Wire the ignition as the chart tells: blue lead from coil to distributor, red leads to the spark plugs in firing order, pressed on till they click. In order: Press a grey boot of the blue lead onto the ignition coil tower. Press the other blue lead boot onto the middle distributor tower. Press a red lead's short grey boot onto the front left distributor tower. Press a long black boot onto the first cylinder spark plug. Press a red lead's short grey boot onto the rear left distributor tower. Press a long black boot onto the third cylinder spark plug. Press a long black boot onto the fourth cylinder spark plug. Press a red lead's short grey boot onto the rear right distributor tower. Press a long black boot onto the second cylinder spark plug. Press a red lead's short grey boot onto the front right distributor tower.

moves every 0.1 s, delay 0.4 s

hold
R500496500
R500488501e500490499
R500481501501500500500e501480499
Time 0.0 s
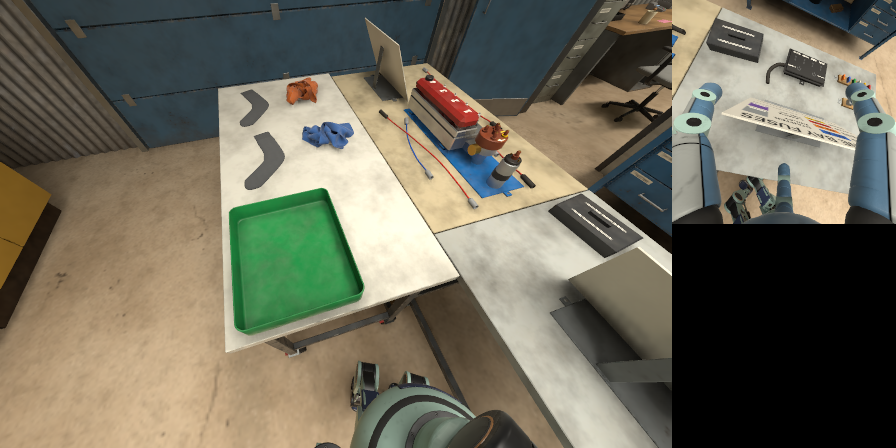C556 R647570279566573519517510402142t500418647i571541647m429541647e535500224 E512556

R501480502e502474499
R501488501e503480500
R500496499499500500500e502490500
R499500497499500500500
hold
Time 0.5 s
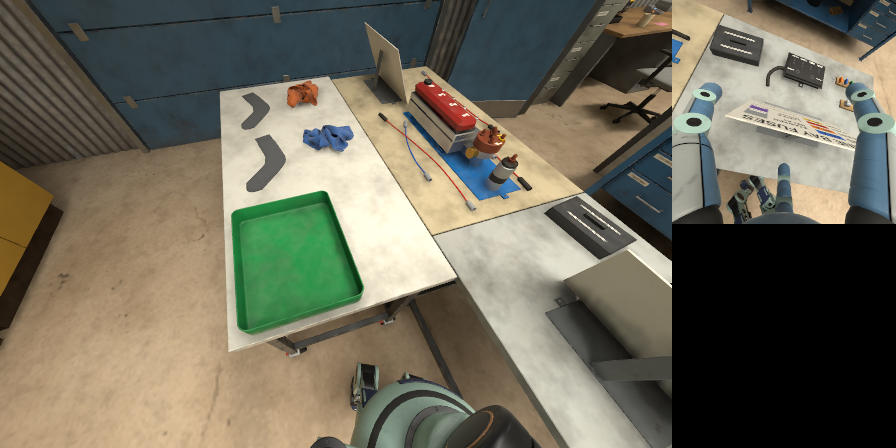C555 R648569280566573520517511402142t500418647i571541647m429541647e535500224 E512556

hold
hold
hold
B500500498
B499499494
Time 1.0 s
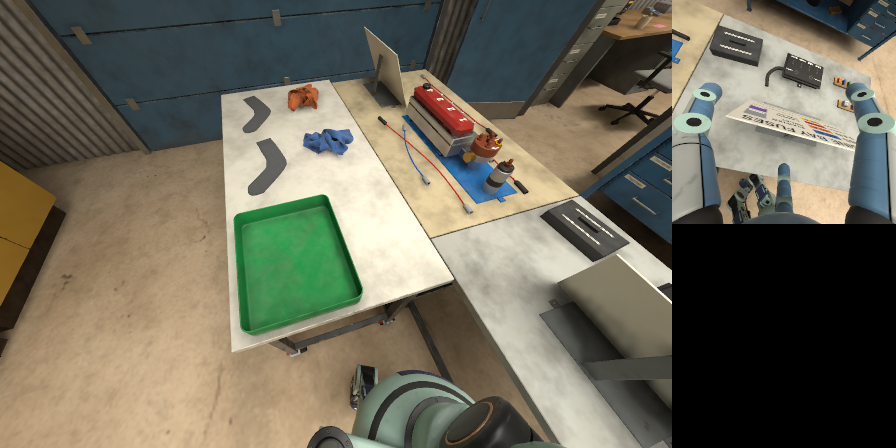C555 R647571280566573519517510402142t500418647i571541647m429541647e535500224 E512556

B498498490
B498497485
B497497480
B496496474
B495495470
